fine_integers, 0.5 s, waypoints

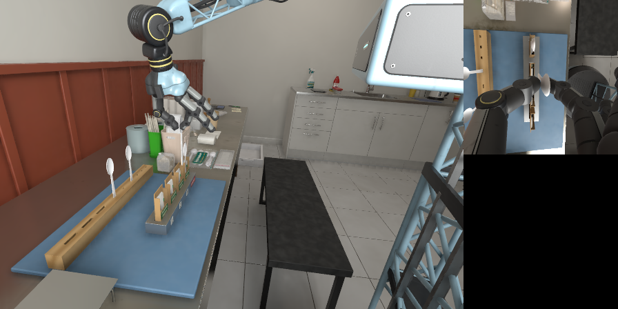R 627 -106 278, -2 -36 -93, -96 -25 11, 0, tips 0 -12 176, 30 112 167, 0 11 178, -30 111 168. Base. Camera 200 513 482, 34 -86 -37, -92 -39 7
62663,-10560,27820,22519,-17071,2960,0,0,-1232,17565,3035,11156,16685,0,1089,17806,-3034,11084,16776,0,0,0

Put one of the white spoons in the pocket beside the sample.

62773,-10530,24786,23022,-16394,3020,38,0,-974,17477,3034,11149,16692,0,687,17650,-3034,11133,16759,13,0,1
